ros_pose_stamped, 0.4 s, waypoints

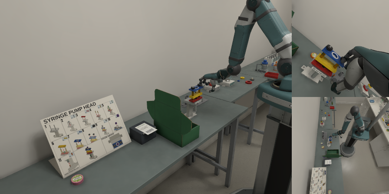R 168 -438 230, 7 -31 -95, 20 -93 31, 38, tips 15 9 116, 15 81 116, 6 43 74. Base. Camera 1110 592 763, -41 -82 -39, -89 46 -4
pose: {position: {x: 0.1683, y: -0.4380, z: 0.2300}, orientation: {x: 0.982, y: 0.103, z: 0.018, w: 0.158}}
gripper: {position: 0.0381}
thumb: {thumb_x: 0.0150, thumb_y: 0.0089, thumb_z: 0.1159}
index: {index_x: 0.0146, index_y: 0.0807, index_z: 0.1157}
middle: {middle_x: 0.0063, middle_y: 0.0433, middle_z: 0.0740}
base: {forward: 0.0000, left: 0.0000, turn_left: 0.000}

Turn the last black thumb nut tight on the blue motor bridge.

pose: {position: {x: 0.1756, y: -0.4661, z: 0.2287}, orientation: {x: 0.981, y: 0.110, z: 0.019, w: 0.157}}
gripper: {position: 0.0396}
thumb: {thumb_x: 0.0143, thumb_y: 0.0089, thumb_z: 0.1159}
index: {index_x: 0.0156, index_y: 0.0857, index_z: 0.1167}
middle: {middle_x: 0.0064, middle_y: 0.0434, middle_z: 0.0737}
